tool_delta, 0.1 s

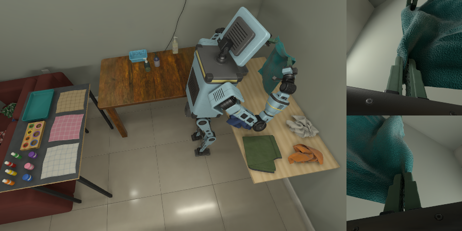R 749 834 979, 22 -33 92, -69 -72 -9, 4. L 722 835 1172, 47 -32 -82, 68 73 10, 7. Base. Camera 2207, -3 83 55, 100 4 0

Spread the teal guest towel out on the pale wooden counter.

R502508491507500513496 L509491504493500487501
